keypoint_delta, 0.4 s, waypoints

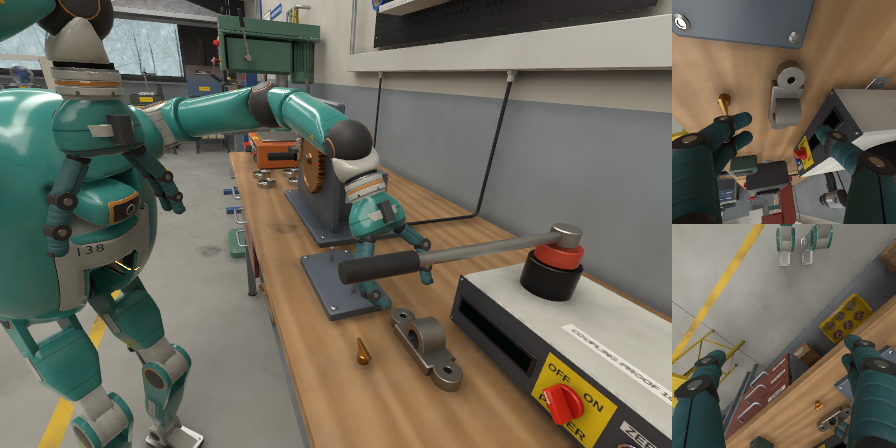R -265 177 373, 0 100 0, 42 0 91, 126, tips 0 -75 146, 12 74 147, -12 74 147. L 116 283 401, 39 83 -39, 87 -20 45, 70, tips 0 44 146, 12 -43 146, -12 -43 146. Camera 375, 2 41 91, 100 -5 0

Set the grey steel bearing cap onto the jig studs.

R500500500 L503503497504498503498498494t500500500i500499500m500500500
